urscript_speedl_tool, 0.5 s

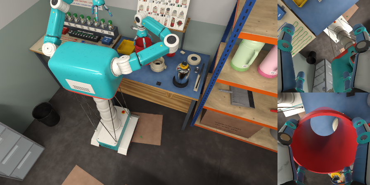R -24 884 1077, 1 100 1, 98 -1 21, 125, tips 0 -67 124, 70 0 123, 0 72 123, -68 0 124. L -310 679 1160, 0 100 -1, 95 0 -31, 126, tips 0 73 123, 73 0 123, 0 -73 123, -73 0 123. Base. Camera 2019, -5 82 56, 100 6 0

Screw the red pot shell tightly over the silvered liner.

speedl(in_tool([-0.131, 0.220, -0.115, 0.01, -0.03, -0.32]), a=5) # right
rq_move(32) # right
set_thumb([0.000, 0.010, -0.002]) # right
set_index([-0.014, 0.000, -0.006]) # right
set_middle([0.000, -0.014, -0.004]) # right
set_ring([0.016, 0.000, -0.006]) # right
speedl(in_tool([0.000, 0.000, 0.000, 0.00, 0.00, 0.00]), a=5) # left
rq_move(0) # left
set_thumb([0.000, 0.000, 0.000]) # left
set_index([0.000, 0.000, 0.000]) # left
set_middle([0.000, 0.000, 0.000]) # left
set_ring([0.000, 0.000, 0.000]) # left
set_base([0.000, 0.000, 0.000])
